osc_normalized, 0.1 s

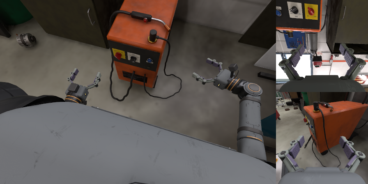R 543 -165 628, 45 86 -24, 88 -47 -5, 106. L 359 344 632, 99 6 -14, -7 99 -8, 106. Camera 105 17 1234, 35 11 -93, 29 -96 0

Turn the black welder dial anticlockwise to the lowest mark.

[-0.001, -0.001, -0.035, 0.000, 0.000, 0.000, -1.00, -0.001, 0.000, -0.034, 0.000, 0.000, 0.000, -1.00]
